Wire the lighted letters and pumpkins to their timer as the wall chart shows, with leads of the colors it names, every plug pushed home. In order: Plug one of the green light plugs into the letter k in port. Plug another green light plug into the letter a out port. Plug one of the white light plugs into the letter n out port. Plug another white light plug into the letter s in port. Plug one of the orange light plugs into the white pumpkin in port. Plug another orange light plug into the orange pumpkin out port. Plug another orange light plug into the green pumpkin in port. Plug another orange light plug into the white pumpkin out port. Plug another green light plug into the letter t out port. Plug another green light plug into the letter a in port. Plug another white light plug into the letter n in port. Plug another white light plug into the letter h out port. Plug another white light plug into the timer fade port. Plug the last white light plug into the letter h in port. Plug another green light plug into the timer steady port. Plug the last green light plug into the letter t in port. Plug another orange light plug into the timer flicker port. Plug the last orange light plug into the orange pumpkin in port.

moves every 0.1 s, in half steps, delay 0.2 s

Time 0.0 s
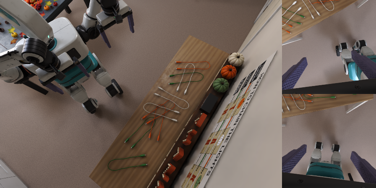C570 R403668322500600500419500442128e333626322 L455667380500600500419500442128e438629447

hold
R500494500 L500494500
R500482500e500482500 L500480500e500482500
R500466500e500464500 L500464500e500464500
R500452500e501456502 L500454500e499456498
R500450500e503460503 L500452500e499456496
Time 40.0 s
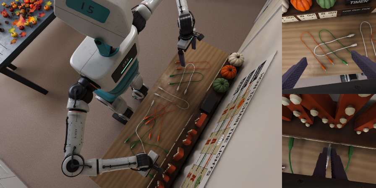C570 R494772227522596485443500418012e410679235 L549727386522597486447500415128e524664470

R507500496497500497500
R507500496
hold
hold
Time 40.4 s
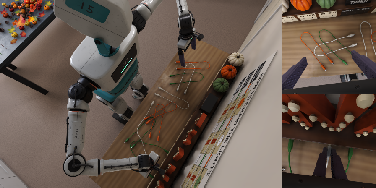C570 R494772226522596484443500418012e410680235 L549727387522597486447500415128e524664470

hold
hold
R518496490502500499500
R524494483503500501500
R526494483
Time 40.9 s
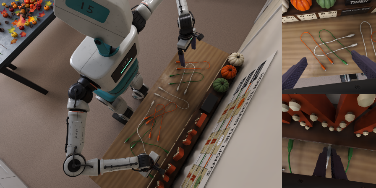C570 R495772226522596484443500418012e410680235 L549727387522597486447500415128e524664470

R519496487494500494500
R517498488492500488500
R517500488491500486500
R517500488491500486500e491494499
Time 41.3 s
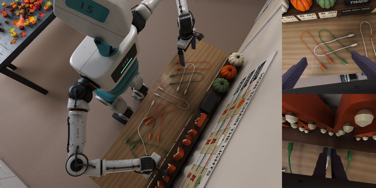C570 R496772225520597485443499418012e412680235 L548727387522597486447500416128e524664470

R515502489492500488500e496494499
R507500496499500496500e500498500
R498498501504500505500e500500500
R497498503504500505500e506498500
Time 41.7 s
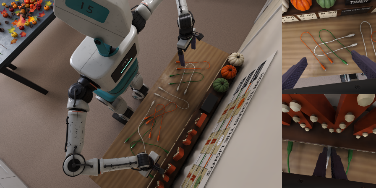C570 R496772225525595482442499418012e410679235 L548727387522597486447500415128e524665470

Re500498500
hold
hold
R499500503501500502514
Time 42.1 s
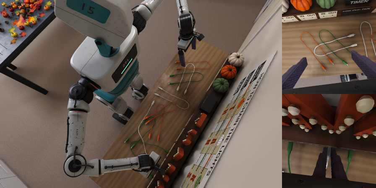C570 R496772225523596484442500418012e411679235 L549727386522597486447500415128e524665470

hold
hold
hold
hold
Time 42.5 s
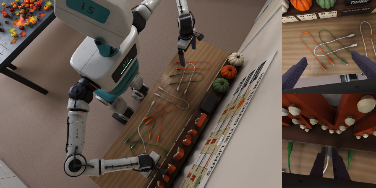C570 R496772226522596484442499418026e411679235 L549727386522597486447500415128e524665470

hold
R494482502
R491464510500498500500
R489452529502488499500
R487450555502476499500
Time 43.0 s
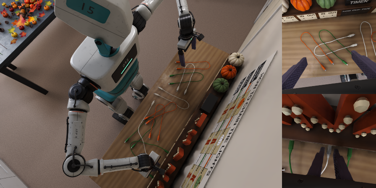C570 R494768227522596484443500418026e409677235 L549727386522597486447500415128e524665470

R492460583500462500500
R495478605500450500500
R495488616501444502500e502492499
R493494618501442502500e517492501
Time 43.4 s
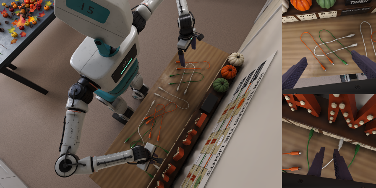C570 R493760241526596490462500407026e404675235 L549727386522597486447500415128e524665470

R496496620500442500500e528496501
R498498619500444500500e536498501
R498498619503444501500e545498502
R496500620503442501500e557498506
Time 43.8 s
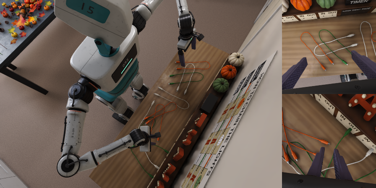C570 R492758270527596502510499401026e409674235 L549727386522597486447500415128e524665470

R496502620501442502500e568500509
R496504620501442502500e578500514
R496508620502442499500e585500522
R495514618502444499500
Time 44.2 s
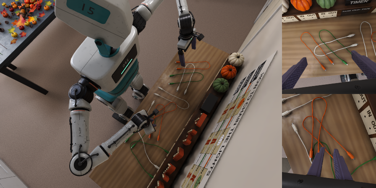C570 R492759296522597513552500415026e425674237 L549727386522597486447500415128e524665470

R494520614500446500500
R497524602500450500500
R498520577502464499500
R497512547502478499500
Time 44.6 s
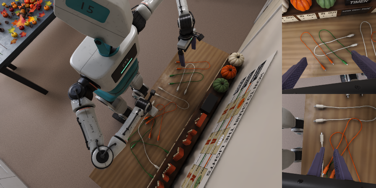C570 R491763321515597521582499443026e445676244 L549727386522597486447500415128e524664470

R499506522502490499500
hold
R500500500500500500500
hold
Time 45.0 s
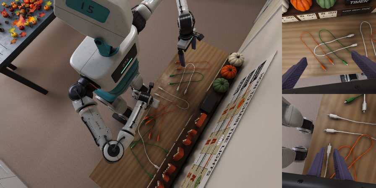C570 R491765327513596523588500452026e450678247 L549727386522597486447500415128e524664470

R500502500
R502512499
R502526499
R502542499
R502552499498502501500e512526511
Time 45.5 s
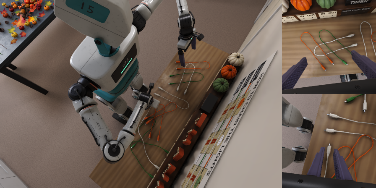C570 R491768327513596523588500452026e451680248 L549727386522597486447500415128e524664470

R500546500
R500532500
R499516498
hold
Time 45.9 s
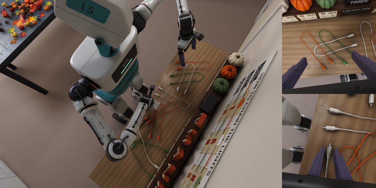C570 R491777327512597522587500451026e452685249 L549727387522597486447500415128e524665470

hold
hold
R500500500500500500475
hold
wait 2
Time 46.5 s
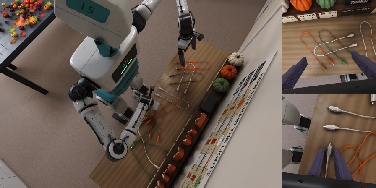C570 R491778327513597522587500451018e452685249 L549727386522597486447500415128e524665470

hold
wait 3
R500482500
R499460496500502500500
R496434480500508500500
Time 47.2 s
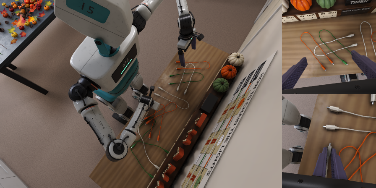C570 R491777327512597522587500451012e452685249 L549727386522597486447500415128e524665470

R489412461500514500500
R485400444501520502500e435434465
R482398434501524502500e418434462
R478400429501528502500e407442468
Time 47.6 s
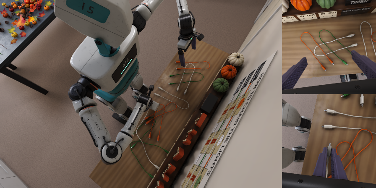C570 R490761321515597521583499444012e442673243 L549727386522597486447500415128e524665470

R476406424501530502500
R471416415499534503500
R466430406498536501500
R461448397498540501500
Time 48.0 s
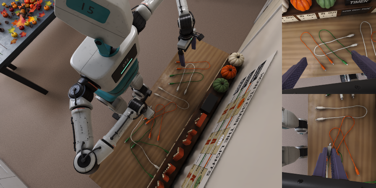C570 R485740305519596518569500427012e419664237 L549727386522597486447500415128e524665470

R459462391499544503500
R456478388501546502500
R453492387499546503500
R453500385499546503500
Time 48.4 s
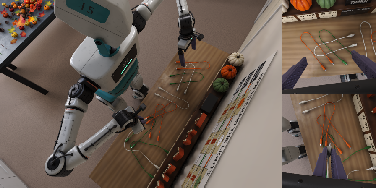C570 R477729286523597512547500412012e399666236 L549727386522597486447500416128e524665470

R453502385498548501500
R453504385498548501500
R455508384499548503500
R458518383499546503500
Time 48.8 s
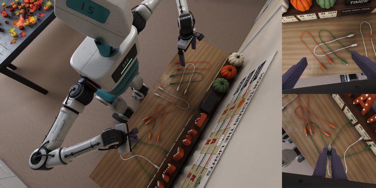C570 R465728258526596503509500400012e373675243 L549727386522597486447500416128e524665470

R465532385498544501500
R473548389498542501500
R481562393498538501500
R491576398498534501500
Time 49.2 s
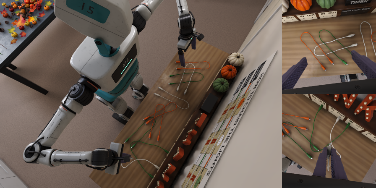C570 R457733234525597494476501403012e366678247 L549727386522597486447500415128e524665470

R500586405498530501500
R507590413496526501500
R513590420496522501500
R524586433497518499500e558492472 Le500502500
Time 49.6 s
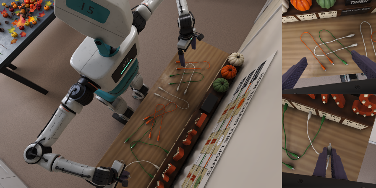C570 R455750212522597489453501412012e370678244 L549727386522597486447500415128e524665470

R530578446497512499500
R531556460
R523540480
R514520491
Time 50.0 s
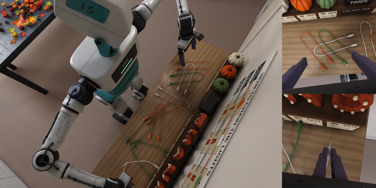C570 R460767199520597486443500418012e383677239 L549727386522597486447500415128e525665470

hold
hold
hold
R513502494502500499500
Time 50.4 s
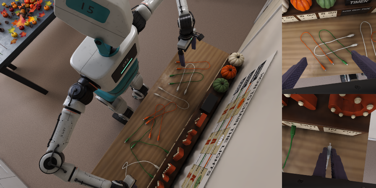C570 R462771197521597485443499418012e386677238 L549727386522597486447500415128e525665470

R527504485
R533504480
R531502479
R526500483
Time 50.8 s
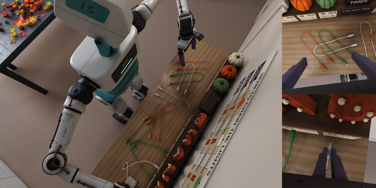C570 R467772194521597486443500418012e391678236 L549727386522597486447500415128e525665470

R521500487
R515498493
hold
hold
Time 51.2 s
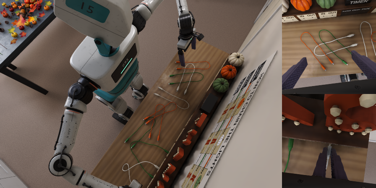C570 R470772192520597486443500418012e396678236 L549727387522597486447500416128e525665470

hold
R518496490500500500500
R525494485503500501500
R525496485499500496500
R520498489493500492500
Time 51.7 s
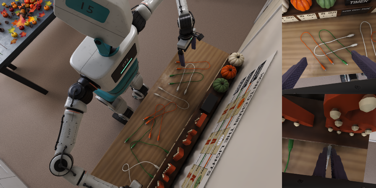C570 R470772191518598488443500418012e400678235 L548727387522597486447500416128e525665470

R518498490492500488500e489494499
R518500490492500488500
R518502490491500486500
R516502490492500488500
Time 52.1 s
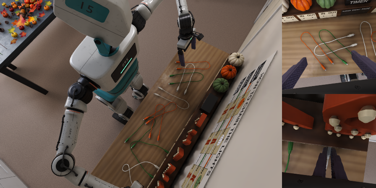C570 R471772191521597486443500418012e398677235 L548727387522597486447500416128e525665470

R507500496499498496500
R499498503504498505500
R497498503504500505500
hold
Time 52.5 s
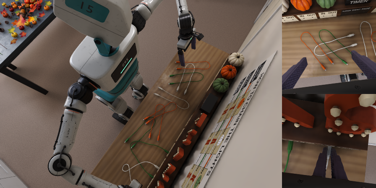C570 R471772191523596485443500418012e396677235 L549727387522597486447500415128e525665470

hold
hold
R497500503501500502514
hold
